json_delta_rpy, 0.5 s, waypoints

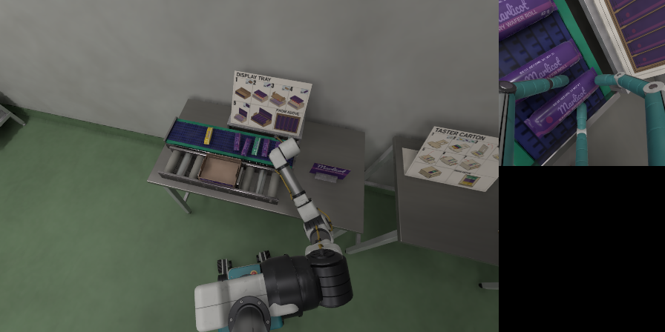R 688 -350 21, 52 -22 -83, 4 -96 28, 43, tips 0 -28 200, 24 14 199, -24 14 200. Base. Head -10 62. Camera 40 -19 1111, 46 -8 -88, -17 -99 0

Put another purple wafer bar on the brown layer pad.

{"arm": {"position": {"x": 0.0, "y": 0.0, "z": 0.1}, "grip": 0.11, "thumb": {"thumb_x": 0.0, "thumb_y": 11.4, "thumb_z": -2.5}, "index": {"index_x": -11.6, "index_y": -6.4, "index_z": -2.5}, "middle": {"middle_x": 13.4, "middle_y": -7.2, "middle_z": -3.3}}, "base": {"forward": 0.0, "left": -0.1, "turn_left": 0.0}, "head": {"pan": 0.1, "tilt": 0.0}}
